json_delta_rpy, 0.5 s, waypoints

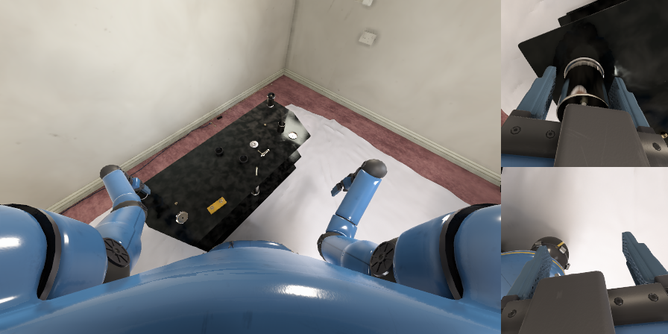R 410 -450 570, 0 0 -100, 0 -100 0, 94. L 453 600 466, 0 0 -100, 27 -96 0, 72. Base. Head 0 58. Camera 99 0 1318, 52 0 -85, 0 -100 0

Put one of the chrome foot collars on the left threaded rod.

{"left": {"position": {"x": -3.6, "y": -7.2, "z": 75.8}}, "base": {"forward": 0.2, "left": -0.2, "turn_left": 0.0}, "head": {"pan": 0.1, "tilt": 0.0}}
